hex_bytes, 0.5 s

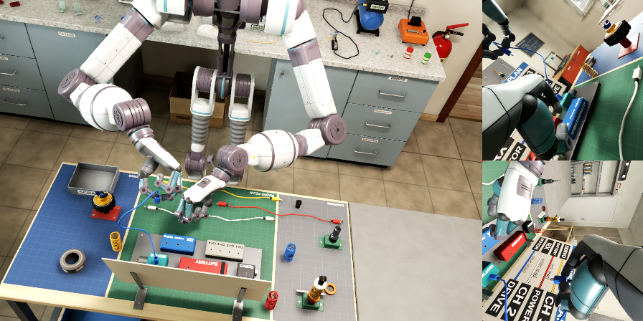R -137 987 712, -13 57 -81, 99 -1 -16, 2, tips 23 41 133, 27 71 136, 9 56 80. L -45 1210 790, -9 86 -51, 72 41 56, 12, tips 24 -35 133, 26 -81 135, 9 -54 93. Base. Camera 1293, 7 74 66, 100 -10 0

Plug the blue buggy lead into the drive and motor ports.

D18857B009047B195DFFF8028137F68077E27ED8008008007D9AFC7056FFB144B7E5A800800800800800800800800800800800800
